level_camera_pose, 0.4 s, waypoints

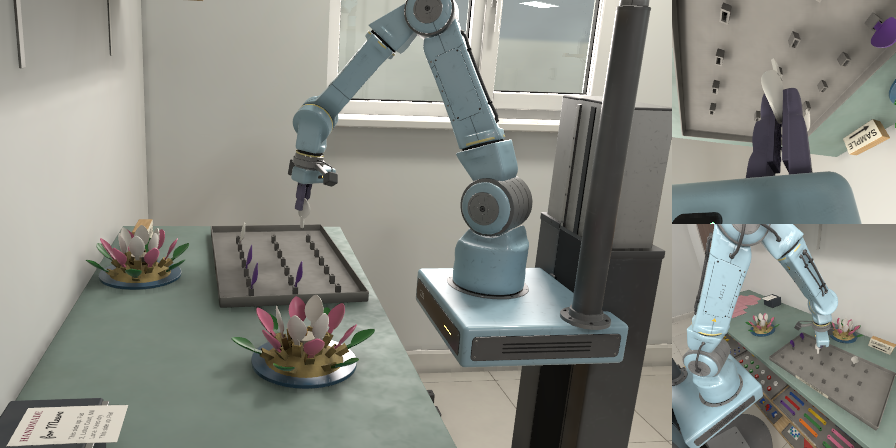R -63 356 1439, -14 99 0, -66 -9 -75, 3. Base. Camera 508, 1 27 96, 100 -4 0
R484589610486599500434491425003 B500500500

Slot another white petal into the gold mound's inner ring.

R492584582488599498484496401000 B500501500
